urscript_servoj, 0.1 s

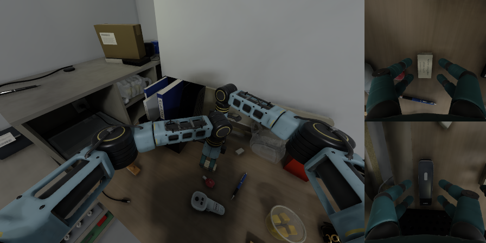R joints 82 26 -83 62 82 -90 -119, 593 -181 67, 0 0 -100, -90 43 0, 50, tips 19 -33 131, 19 33 131, -19 33 131, -19 -33 131. L joints 80 -7 -88 70 79 -89 -129, 429 -118 44, 0 0 -100, 90 -44 -1, 49, tips 19 33 130, 19 -33 131, -19 -33 131, -19 33 131. Torso joints 585. Base. Head 0 42. Camera 138 -1 542, 74 0 -67, 0 -100 0
servoj([1.4386, 0.4617, -1.4489, 1.0877, 1.4329, -1.5727, -2.0739]) # right
rq_move(140) # right
set_thumb([0.019, -0.033, 0.131]) # right
set_index([0.019, 0.033, 0.131]) # right
set_middle([-0.019, 0.033, 0.131]) # right
set_ring([-0.019, -0.033, 0.131]) # right
servoj([1.3878, -0.1287, -1.5428, 1.2260, 1.3820, -1.5613, -2.2436]) # left
rq_move(142) # left
set_thumb([0.019, 0.033, 0.130]) # left
set_index([0.019, -0.033, 0.131]) # left
set_middle([-0.019, -0.033, 0.131]) # left
set_ring([-0.019, 0.033, 0.131]) # left
set_torso([0.585])
set_base([0.000, 0.000, 0.0000])
set_head([0.0009, 0.7317])

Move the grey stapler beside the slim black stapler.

servoj([1.3997, 0.4561, -1.4571, 1.0726, 1.4123, -1.5304, -2.0809]) # right
rq_move(139) # right
set_index([0.019, 0.034, 0.131]) # right
servoj([1.3488, -0.1247, -1.5714, 1.2235, 1.3483, -1.5164, -2.2445]) # left
rq_move(141) # left
set_head([0.0025, 0.7322])
